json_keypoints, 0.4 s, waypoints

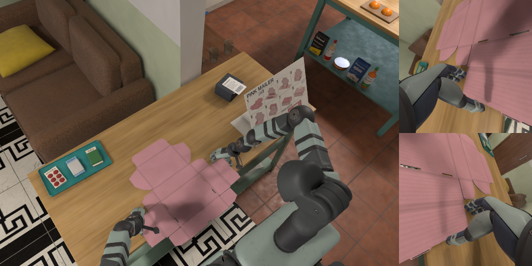R 496 -203 838, -10 -9 -99, 78 61 -13, 75, tips 13 -4 104, 18 83 105, 4 84 105, -10 84 102. L 467 255 839, -13 9 -99, -84 52 16, 76, tips 13 5 104, 18 -83 105, 4 -84 105, -10 -84 102. Base. Camera 46 333 2120, 42 -36 -83, -59 -81 5
{"right": {"points": [508.1, -192.5, 956.9, 459.3, -232.1, 844.1, 533.5, -173.5, 831.7], "thumb": [12.8, -4.3, 104.3], "index": [17.5, 83.3, 105.2], "middle": [3.8, 84.2, 105.4], "ring": [-10.5, 83.7, 102.2]}, "left": {"points": [482.6, 244.3, 957.7, 426.8, 279.5, 846.7, 507.3, 229.9, 831.7], "thumb": [12.7, 4.6, 104.4], "index": [17.5, -83.4, 105.1], "middle": [3.6, -84.1, 105.5], "ring": [-10.4, -84.0, 102.1]}, "base": [0.0, 0.0, 0.000]}

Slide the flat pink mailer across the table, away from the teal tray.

{"right": {"points": [499.9, -192.8, 952.9, 450.3, -232.5, 841.0, 521.8, -175.6, 827.3], "thumb": [12.7, -4.4, 104.3], "index": [17.7, 83.2, 105.3], "middle": [3.9, 78.6, 105.5], "ring": [-10.5, 83.2, 102.3]}, "left": {"points": [474.9, 244.5, 955.6, 418.6, 279.7, 845.2, 496.8, 231.2, 829.4], "thumb": [12.8, 4.0, 104.3], "index": [17.6, -83.3, 104.8], "middle": [4.1, -80.0, 106.0], "ring": [-10.5, -83.8, 102.2]}, "base": [-0.1, -0.2, 0.000]}
